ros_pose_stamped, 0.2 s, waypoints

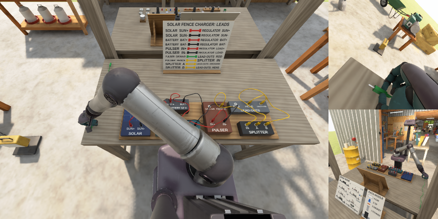R 304 586 879, 0 0 -100, 1 100 0, 0, tips 17 35 106, 19 55 109, 6 44 67, -10 40 59, -21 41 54. Base. Head 0 62. Camera 6 157 1642, 47 0 -88, 0 -100 0
pose: {position: {x: 0.3044, y: 0.5861, z: 0.8792}, orientation: {x: -0.007, y: -1.000, z: -0.002, w: 0.000}}
gripper: {position: 0.0000}
thumb: {thumb_x: 0.0174, thumb_y: 0.0346, thumb_z: 0.1062}
index: {index_x: 0.0186, index_y: 0.0553, index_z: 0.1089}
middle: {middle_x: 0.0060, middle_y: 0.0435, middle_z: 0.0669}
ring: {ring_x: -0.0096, ring_y: 0.0403, ring_z: 0.0591}
little: {little_x: -0.0212, little_y: 0.0408, little_z: 0.0537}
base: {forward: 0.0000, left: 0.0000, turn_left: 0.000}
head: {pan: -0.001, tilt: 1.081}

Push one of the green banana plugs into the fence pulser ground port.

pose: {position: {x: 0.3040, y: 0.5864, z: 0.8932}, orientation: {x: -0.007, y: -1.000, z: -0.001, w: 0.001}}
thumb: {thumb_x: 0.0200, thumb_y: 0.0554, thumb_z: 0.0921}
index: {index_x: 0.0246, index_y: 0.0313, index_z: 0.0879}
middle: {middle_x: 0.0060, middle_y: 0.0435, middle_z: 0.0644}
ring: {ring_x: -0.0096, ring_y: 0.0408, ring_z: 0.0574}
little: {little_x: -0.0210, little_y: 0.0407, little_z: 0.0520}
base: {forward: 0.0000, left: 0.0001, turn_left: 0.001}
